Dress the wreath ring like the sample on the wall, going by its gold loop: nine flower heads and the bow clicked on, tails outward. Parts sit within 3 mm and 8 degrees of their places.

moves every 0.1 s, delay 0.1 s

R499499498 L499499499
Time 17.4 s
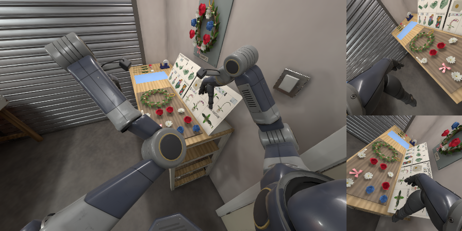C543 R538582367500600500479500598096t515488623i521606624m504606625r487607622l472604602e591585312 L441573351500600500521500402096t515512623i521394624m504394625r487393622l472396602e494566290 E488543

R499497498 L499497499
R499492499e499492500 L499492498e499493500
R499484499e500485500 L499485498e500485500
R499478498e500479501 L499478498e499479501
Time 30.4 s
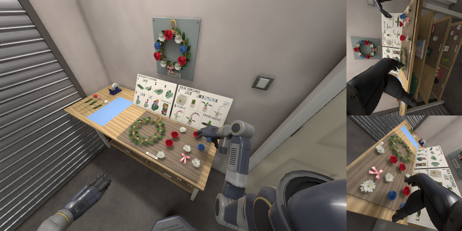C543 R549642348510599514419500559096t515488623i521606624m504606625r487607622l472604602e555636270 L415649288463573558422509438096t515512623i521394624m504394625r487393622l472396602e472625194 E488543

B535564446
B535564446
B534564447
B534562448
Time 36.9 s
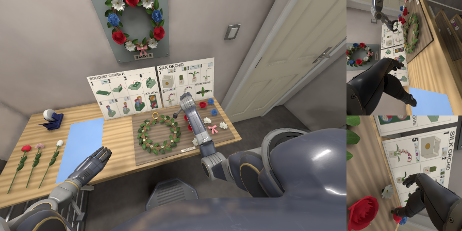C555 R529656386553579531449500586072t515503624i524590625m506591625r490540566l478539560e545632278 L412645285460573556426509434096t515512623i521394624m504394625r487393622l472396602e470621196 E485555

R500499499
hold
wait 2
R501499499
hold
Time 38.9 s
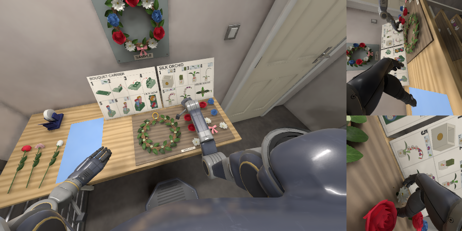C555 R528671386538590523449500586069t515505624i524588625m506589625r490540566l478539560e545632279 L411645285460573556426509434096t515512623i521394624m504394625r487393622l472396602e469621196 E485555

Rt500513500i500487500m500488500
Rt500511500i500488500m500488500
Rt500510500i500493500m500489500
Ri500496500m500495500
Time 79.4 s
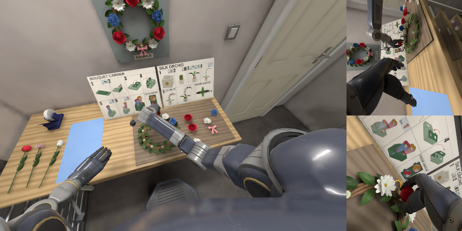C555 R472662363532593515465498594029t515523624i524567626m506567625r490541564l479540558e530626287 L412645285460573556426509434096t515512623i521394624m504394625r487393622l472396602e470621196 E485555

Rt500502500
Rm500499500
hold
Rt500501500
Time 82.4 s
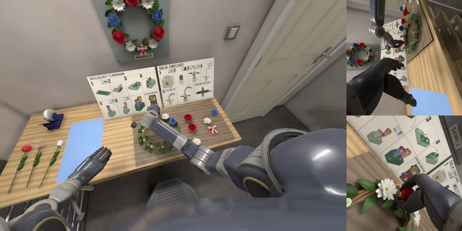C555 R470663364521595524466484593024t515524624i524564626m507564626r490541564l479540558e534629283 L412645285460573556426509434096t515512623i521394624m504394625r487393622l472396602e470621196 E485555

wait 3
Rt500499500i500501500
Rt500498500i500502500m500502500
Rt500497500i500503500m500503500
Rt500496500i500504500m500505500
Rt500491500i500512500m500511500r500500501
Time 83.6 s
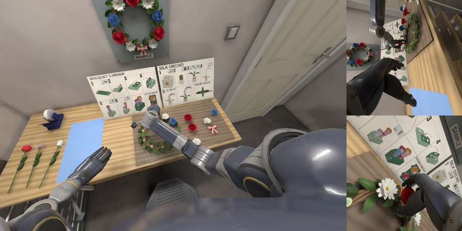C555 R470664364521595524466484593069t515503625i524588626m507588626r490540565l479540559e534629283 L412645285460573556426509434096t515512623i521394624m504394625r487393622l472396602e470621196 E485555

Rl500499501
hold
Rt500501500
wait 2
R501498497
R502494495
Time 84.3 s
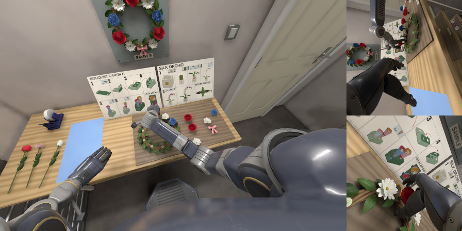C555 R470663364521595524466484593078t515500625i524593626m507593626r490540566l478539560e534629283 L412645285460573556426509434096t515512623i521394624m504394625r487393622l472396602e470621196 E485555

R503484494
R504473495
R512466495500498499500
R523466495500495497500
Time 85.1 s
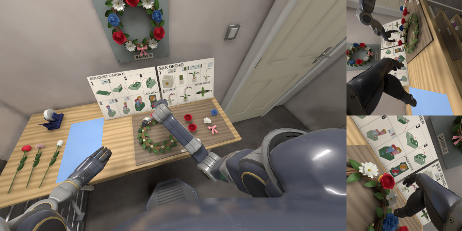C555 R487648361525593528449488585078t515500625i524593626m507593626r490540566l478539560e541631278 L411645285460573556426509434096t515512623i521394624m504394625r487393622l472396602e470621196 E485555

R541506501502483491500
R541507501503483490500
R542508501503483490500
R542508501504484491500
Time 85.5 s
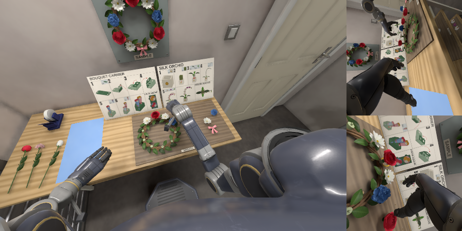C555 R508651363530587539426495567078t515500625i524593626m507593626r490540566l478539560e549634264 L411645285460573556426509434096t515512623i521394624m504394625r487393622l472396602e469621196 E485555

R542509502504485492500
R539510501504486493500
R531510501503490496500
R521510500502495497500
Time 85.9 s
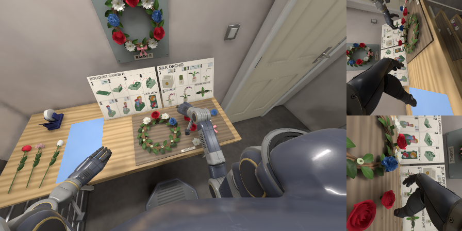C555 R523654364529582549415499552078t515500625i524593626m507593626r490540566l478539560e549634257 L411645285460573556426509434096t515512623i521394624m504394625r487393622l472396602e469622196 E485555

R510506500501498498500
R503502500
hold
hold
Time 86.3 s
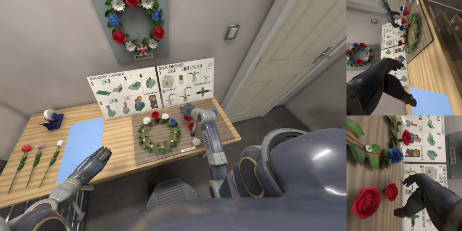C555 R527657365529581551413500549078t515500625i524593626m507593626r490540566l478539560e549634255 L411645285460573556426509434096t515512623i521394624m504394625r487393622l472396602e469622196 E485555

R500509499493500504500
R500519500487500508500
R501522501486500508500
R501523501488500507500
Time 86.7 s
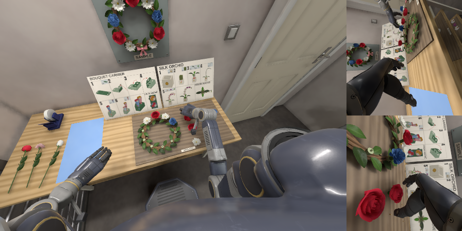C555 R527664364522590538413500549078t515500625i524593626m507593626r490540566l478539560e549634261 L411645285460573556426509434096t515512623i521394624m504394625r487393622l472396602e469622196 E485555

R500521500493500504500
R500516499
R500508498
hold
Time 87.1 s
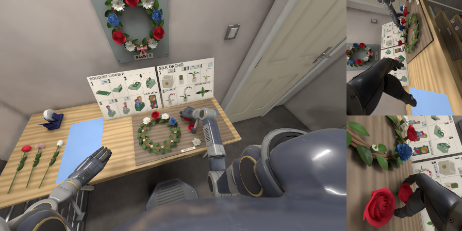C555 R527671364519593532413500549078t515500625i524593626m507593626r490540566l478539560e549634263 L411645285460573556426509434096t515512623i521394624m504394625r487393622l472396602e469621196 E485555

hold
hold
Rt500507500i500494500m500492500
Rt500511500i500490500m500488500
Rt500511500i500490500m500488500
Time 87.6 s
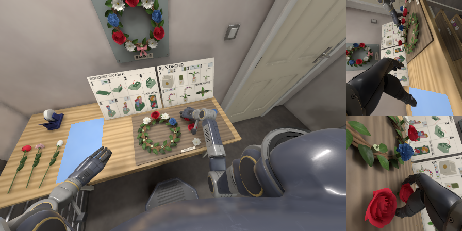C555 R527671364519593533413500549066t515506625i524588626m507586626r490540566l478539560e549634262 L411645285460573556426509434096t515512623i521394624m504394625r487393622l472396602e469621196 E485555

Rt500510500i500491500m500488500
Rt500509500i500489500m500488500
Rt500509500i500489500m500489500
Rt500509500i500494500m500494500
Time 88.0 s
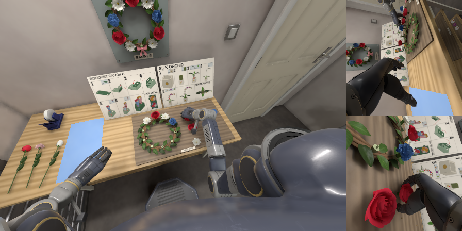C555 R527671364519593533413500549043t515516625i524577626m507573626r490540566l478539560e549634262 L411645285460573556426509434096t515512623i521394624m504394625r487393622l472396602e469621196 E485555

Rt500501499i500497499m500498499
Rt500503499i499495499m500496499r500500499l500501499
Rt500502500i500496500m500499500r500500501
Rt500502500i500499500m500499500r500501500
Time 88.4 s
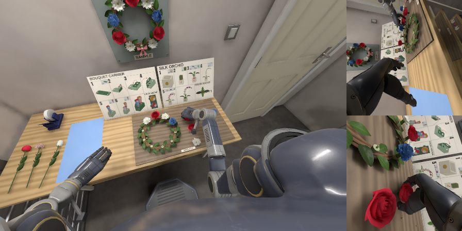C555 R527671364519593533413500549031t515522624i524569625m506567625r490540565l478539559e549634262 L411645285460573556426509434096t515512623i521394624m504394625r487393622l472396602e469621196 E485555

Rt500507499i500498499m500498499r500501498l501500498
Rt500505499r500500497
Rt500503500i500498500m500498500r500500497l501500497
Ri500498500r500500497
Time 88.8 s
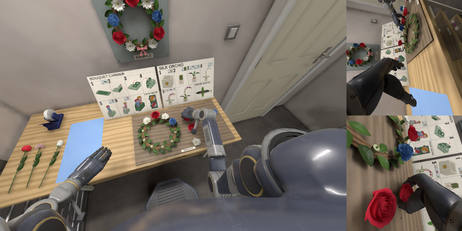C555 R527671364519593533413500549027t515525624i524568625m506566624r490540563l479539557e549634262 L411645285460573556426509434096t515512623i521394624m504394625r487393622l472396602e469621196 E485555

Rm500498500l500500498
Rt500503500i499497500m500497500r500501498l500501498
R500494499t501504499r500501498
R500485499
R496475494500498500500
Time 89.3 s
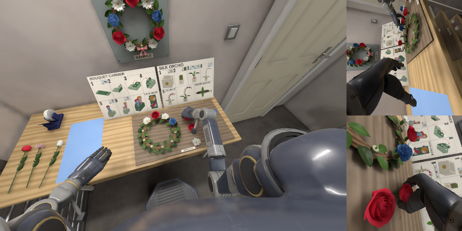C555 R527670364519593533413500549026t515525624i523568625m507565625r490541560l479541554e549634262 L411645285460573556426509434096t515512623i521394624m504394625r487393622l472396602e469621196 E485555

R489468486500494500500t500502500
R481468476500491500500t500501500i500499499m500499499r500500501l500499501
R474473468500488500500t499500501i500499500
R470480464499486500500r500500502l500499502
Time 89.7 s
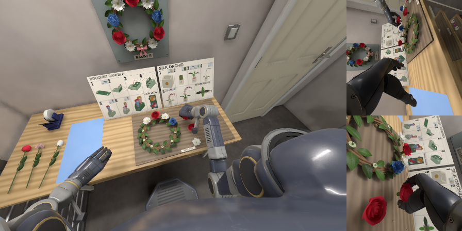C555 R519655355514593535407500538026t515525624i523567625m507565625r490541561l478540555e549634260 L411645285460573556426509434096t515512623i521394624m504394625r487393622l472396602e469621196 E485555

R469486462499486500500m500501500r500500502
R471495465500488500500i500499500l501500502
R476506471500490501500r500500502
R484513480500493501500t501501499
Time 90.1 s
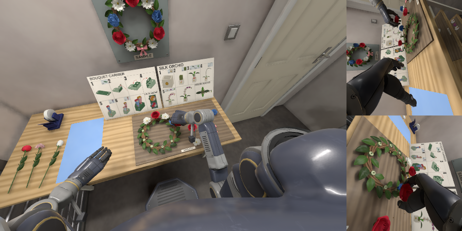C555 R507652342508593537402500521028t515524625i523568626m507566625r490541562l479539557e550634255 L411645285460573556426509434096t515512623i521394624m504394625r487393622l472396602e469622196 E485555

R493516489500496500500l500500501
R498514496
Ri500499500
Rt500503500i500498500m500498500
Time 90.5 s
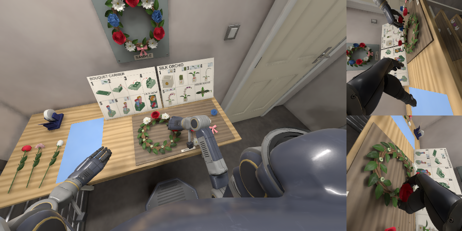C555 R504659338506593537401500516028t515524624i524568626m507566625r490541564l479539558e550633249 L411645285460573556426509434096t515512623i521394624m504394625r487393622l472396602e469622196 E485555

Rt500505499i500497499r500500498l500500499
Rr500500497l500500498
R500501499t500503500
R501504497t500501500i500499500
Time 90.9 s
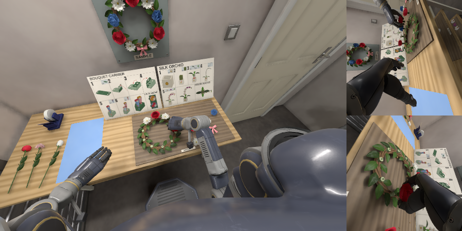C555 R504658338506593537401500516026t515526624i524567625m507566625r490541562l478540556e550633249 L411645285460573556426509434096t515512623i521394624m504394625r487393622l472396602e469622196 E485555

R501504497t500502500i500498500
Rt500504500
Rt500503500i500498500
Ri499499500
Rt501502500r499500501
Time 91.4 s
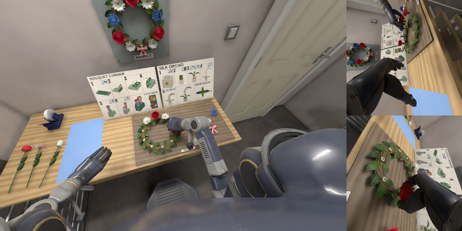C555 R504660337506593537401500516028t515524624i524568626m507566625r490541561l478539556e550633248 L411645285460573556426509434096t515512623i521394624m504394625r487393622l472396602e469622196 E485555

R500500499t501501500m500499500l501500501
R501502499r500500502
R501503499t500502500
R501502499l500500501
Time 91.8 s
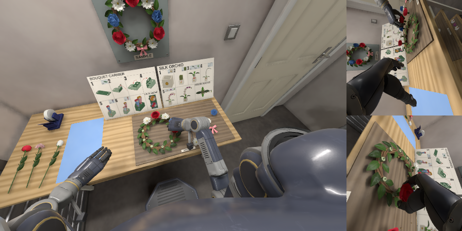C555 R504660337506593537401500516029t516523625i523568626m507566625r490541562l479539557e551633248 L411645285460573556426509434096t515512623i521394624m504394625r487393622l472396602e469622196 E485555

R500502499i500499500r500500501
R500502499
R500502499
R500503499
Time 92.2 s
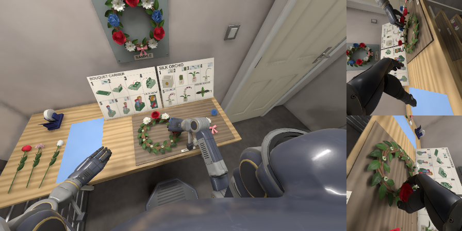C555 R504661337506593537401500516029t515523625i524569626m507566625r490541564l479539558e551633248 L411645285460573556426509434096t515512623i521394624m504394625r487393622l472396602e469622196 E485555

Rt499502500m500499500
hold
Rr500500501l500500501
Rt500502499
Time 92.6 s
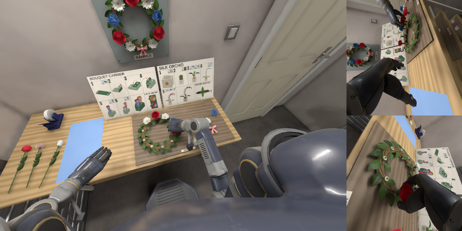C555 R504662337506593537401500516030t515523625i524569626m507566626r490541564l479539558e551633247 L411645285460573556426509434096t515512623i521394624m504394625r487393622l472396602e469622196 E485555

hold
Rt500501500i500499500m500499500
Rt500500501i500501500m500501500r500500499l500500499
Rt500498501i500502500m500502500
Rt500497500i500503500m500503500
Rt500496500i500504500m500504500
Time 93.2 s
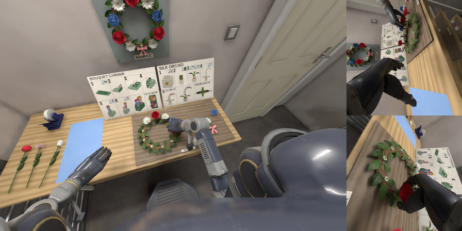C555 R504662337506593537401500516033t514521625i524570626m507568626r490541564l478539558e551633247 L411645285460573556426509434096t515512623i521394624m504394625r487393622l472396602e469622196 E485555

Rt500493500i500508500m500510500r500500501l500500501
Rt500487499i500514499m500516499r500500502
Rt501481499i500520499m500522499l501500501
Rt501486500l501500501
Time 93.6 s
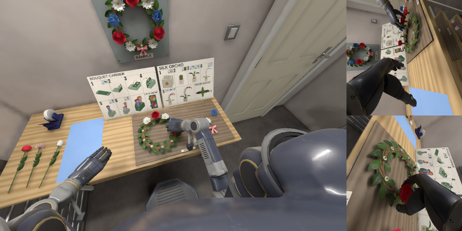C555 R504662337506593537401500516055t514511625i524582626m507581625r490541565l478539558e551633247 L411645285460573556426509434096t515512623i521394624m504394625r487393622l472396602e469622196 E485555

Ri500508500
Rt500498500r500499501
hold
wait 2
R501488499
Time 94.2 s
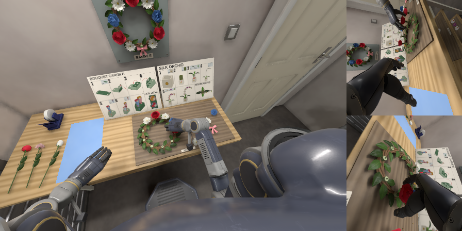C555 R504662337506593537401500516078t515500625i524593625m507594625r490540566l479539559e551633247 L411645285460573556426509434096t515512623i521394624m504394625r487393622l472396602e469622196 E485555

R502475500
R510468501500499500500
R521470503500498500500
R535481505500495500500
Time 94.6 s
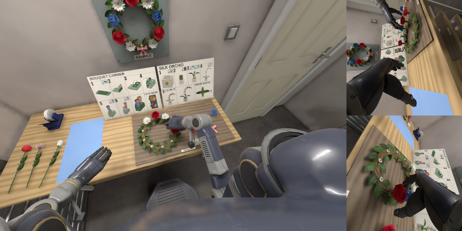C555 R506653337506593537401500516078t515500625i524593625m507594625r490540566l479539559e550634250 L411645285460573556426509434096t515512623i521394624m504394625r487393622l472396602e469622196 E485555

R547493507499491500500
R552500507499489500500
R553502508500489500500
R553504508500489500500
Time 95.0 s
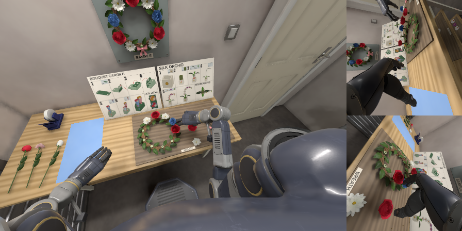C555 R524649340501593537400500504079t515500625i524593625m507594625r490540566l479539559e548634257 L411645285460573556426509434096t515512623i521394624m504394625r487393622l472396602e469622196 E485555

R552504508500488500500
R552504507500488499500
R550505507500489499500
R545506507500491500500e519495526
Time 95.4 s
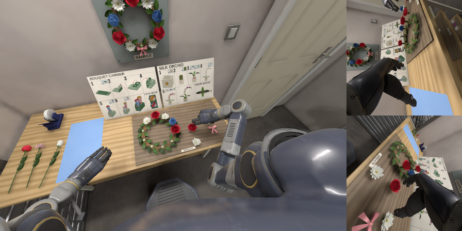C555 R550651344494593537401500484079t515500625i524593625m507594625r490540566l479539559e552633273 L411645285460573556426509434096t515512623i521394624m504394625r487393622l472396602e469621196 E485555

R538506506500493500500e526495517
R528507503499496499500e521495509
R519507501500498499500e511497505
R509504500e504499502
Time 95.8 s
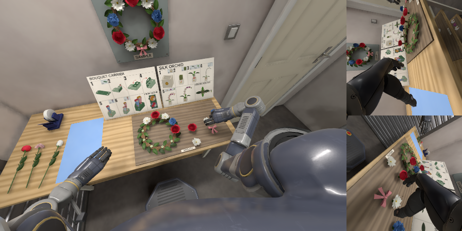C555 R563653347490593536403499475079t515500625i524593625m507594625r490540566l479539559e559631278 L411645285460573556426509434096t515512623i521394624m504394625r487393622l472396602e469622196 E485555

R502501499500500499500
hold
hold
hold
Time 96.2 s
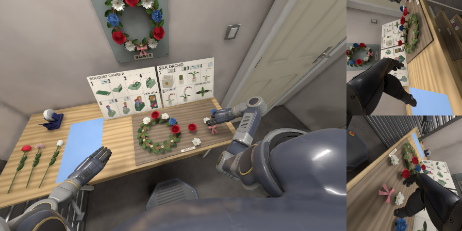C555 R566655347490593536403500474079t515500625i524593625m507594625r490540566l479539559e560631279 L411645285460573556426509434096t515512623i521394624m504394625r487393622l472396602e469622196 E485555

hold
R499500499
hold
R499499499
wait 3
Rt500499500i499502500m499494500
Rt500495500i496506500m498474492
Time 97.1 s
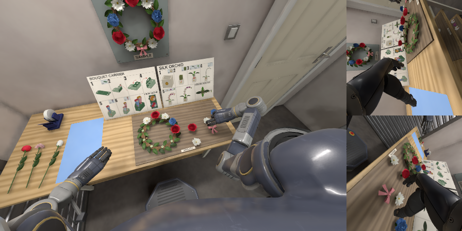C555 R565655347491593536403500475079t515500625i524593625m507594625r490540566l479539559e560631279 L411645285460573556426509434096t515512623i521394624m504394625r487393622l472396602e469622196 E485555

Rt500491499i493510499m498459474
Rt500490498i493509498m500460460
Rt500493499m503476460
Rt500496499
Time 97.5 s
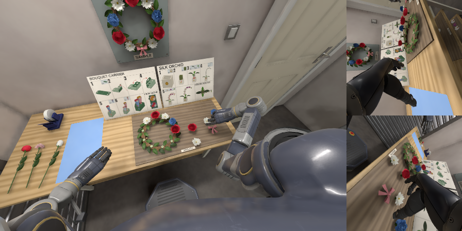C555 R565655347491593536403500475071t515492624i517603625m505552600r490540566l479539559e560631279 L411645285460573556426509434096t515512623i521394624m504394625r487393622l472396602e469622196 E485555

Ri499501500
Rm500500497
hold
hold
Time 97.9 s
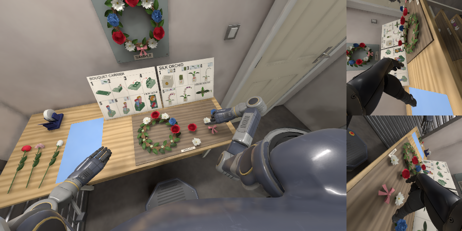C555 R565655347491593536403500475072t515488623i515606624m507543575r490540566l479539559e560631279 L411645285460573556426509434096t515512623i521394624m504394625r487393622l472396602e469622196 E485555

R499510499494499498500t500508501i500496501
R498521500487499497500t500515502i500489502
R498525501486499497500i500488501
R499525501489499497500t500502502i500495502m500500499
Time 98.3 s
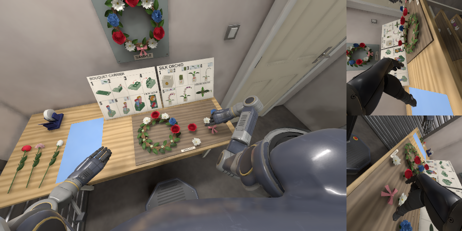C555 R565660347492596527404500474063t515494624i515600625m506544575r490540566l479539559e561630281 L411645285460573556426509434096t515512623i521394624m504394625r487393622l472396602e469622196 E485555

R499521500494499498500t500512503i500484502m500500497r500501498l500500499
R500515499t499511500i500484499m500500499r499500500l500500501
R500507498t500504498i500494498m500500501l500500501
R500502499t500494497i500508497r500500501l500500501
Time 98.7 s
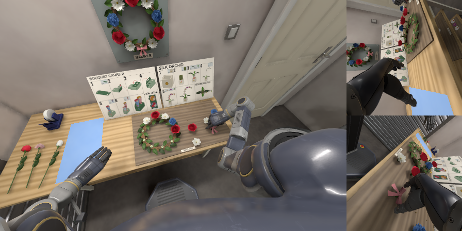C555 R565669347495599516404500472039t515509627i515582629m506544573r490540565l479539559e562629283 L411645285460573556426509434096t515512623i521394624m504394625r487393622l472396602e469621196 E485555

Rt501502500i501503501m500500499r500500499l500500499
Rt500496499i500505499m499500500r501500500l501500500
R499499499i500503499
Rt500495499m500500501
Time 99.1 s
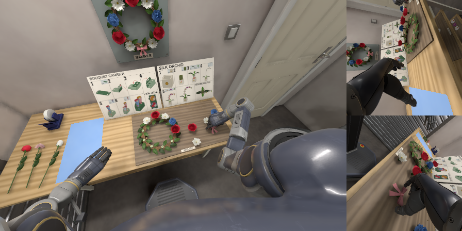C555 R565670347495599516404500472042t515508625i515586627m506544573r490540566l479539559e562629283 L411645285460573556426509434096t515512623i521394624m504394625r487393622l472396602e469622196 E485555

Ri500502500
Rr499500500
Rt500505500i500495500
Rt500513500i500488500
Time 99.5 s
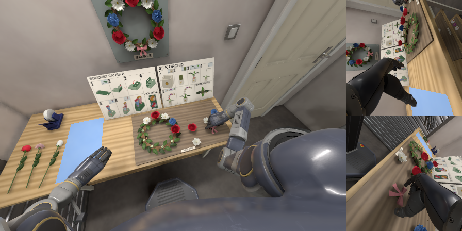C555 R565670347495599516404500472049t515503624i515590626m506544574r490540566l479539560e562629283 L411645285460573556426509434096t515512623i521394624m504394625r487393622l472396602e469622196 E485555

Ri500489500
Rt500503500i500498500
Rt500505500i500495500m500500497r500500497l500500498
Rl500500497
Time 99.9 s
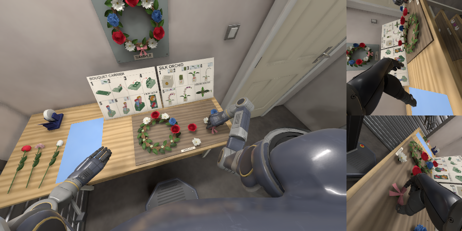C555 R565670347495599516404500472035t515512624i515582626m506544574r490540566l479539560e562629282 L411645285460573556426509434096t515512623i521394624m504394625r487393622l472396602e469622196 E485555

Rt500507499i500493499m500500497r500500497
Rt501508499i501493499m500500497r500500497l501500497
Ri501493499m500500497r500500497
Rm500500497r500500497l501501498
Rm500500497r500501497l500500498
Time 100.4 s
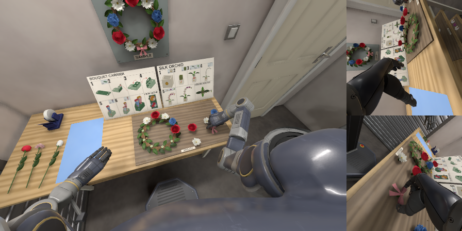C555 R565670347495599516404500472032t515515624i515579625m506544569r490540562l479539556e562629283 L411645285460573556426509434096t515512623i521394624m504394625r487393622l472396602e469622196 E485555

R500498499
R499490498t500508500i500493500m500500497l500501498
R495482496
R480481491m500501498r500501499
